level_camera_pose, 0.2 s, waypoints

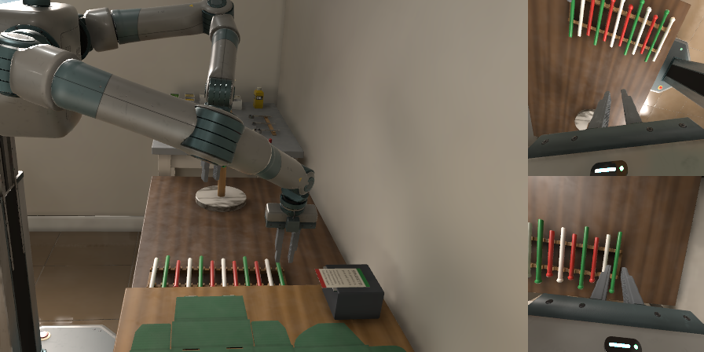R 111 716 1176, -3 98 18, 99 1 10, 25. L -113 559 1338, -7 99 12, -86 0 -52, 25. Base. Camera 803, 3 38 93, 100 -8 0
R528679544497598518599501510025 L472640585493599512414500448025 B500500500

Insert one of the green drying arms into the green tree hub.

R528682544498598517599500510025 L472659557496599516403500477025
